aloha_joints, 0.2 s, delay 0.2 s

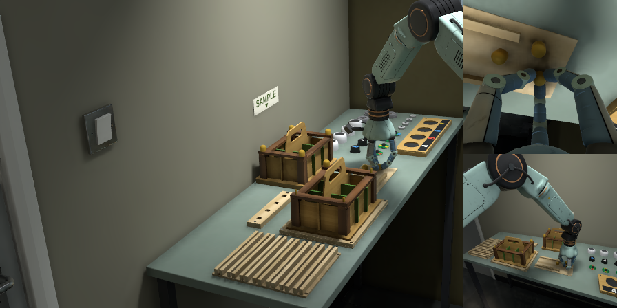R joints 44 46 85 8 44 62, 391 -405 22, 0 0 -100, -37 -93 0, 12, tips 0 -14 146, 12 7 146, -12 7 146. Torso joints 272. Base. Camera 14 1422 772, 40 -85 -35, -91 -40 -8
[0.770, 0.801, 1.483, 0.138, 0.763, 1.082, 0.08, 0.000, -0.014, 0.146, 0.012, 0.007, 0.146, -0.012, 0.007, 0.146, 0.272, 0.000, 0.000, 0.000]

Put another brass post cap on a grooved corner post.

[0.754, 0.662, 1.547, 0.134, 0.841, 1.082, 0.00, 0.000, -0.006, 0.141, 0.001, 0.001, 0.140, -0.002, 0.001, 0.140, 0.272, 0.000, 0.000, 0.000]
